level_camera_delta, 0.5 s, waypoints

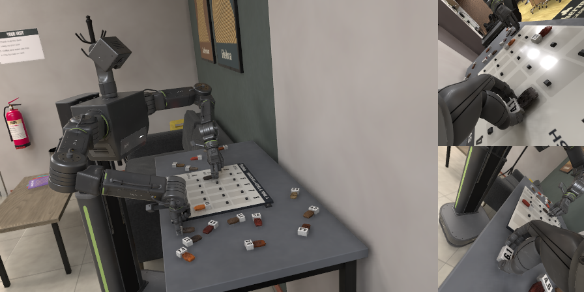R -201 596 1002, 0 100 0, -11 0 99, 26, tips 13 16 105, 20 54 106, 6 55 106, -8 34 56, -18 33 50. L -87 590 1389, 1 100 -1, -19 1 98, 22, tips 13 -18 104, 19 -53 105, 5 -52 104, -9 -36 47, -19 -35 42. Base. Camera 602, -4 31 95, 99 11 0

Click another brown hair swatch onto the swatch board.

R502475499500500500481t504535487i498484494m498483492r500500497l501501497 L500501502501500501485t504468489i498514496m500514494r500500500l500500500 B500500500
